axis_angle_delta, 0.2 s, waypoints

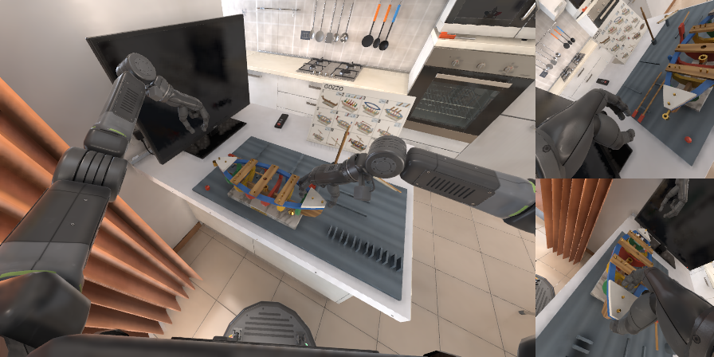R 405 -128 1048, -1 0 -100, 46 89 0, 70, tips 15 4 125, 24 89 126, 6 89 125, -10 40 63, -21 38 57. L 638 288 1134, 0 0 -100, -59 81 0, 25, tips 15 -27 124, 24 -66 125, 6 -67 125, -10 -41 66, -21 -39 60. Base. Head 3 47. Camera 73 4 1486, 68 3 -73, 5 -100 0

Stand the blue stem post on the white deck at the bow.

right position: 0.3 0.1 2.3; gripper: 5.8; thumb: 0.0 0.8 0.0; index: 0.0 -0.7 0.0; middle: 0.0 -0.8 0.0; ring: 0.0 0.0 0.3; little: 0.1 0.1 0.3
left position: 0.0 0.0 0.0; gripper: 2.5; thumb: 0.0 0.0 0.0; index: 0.0 0.0 0.0; middle: 0.0 0.0 0.0; ring: 0.0 0.0 0.0; little: 0.0 0.0 0.0
base: 0.0 0.0 0.0
head: -0.1 -0.1
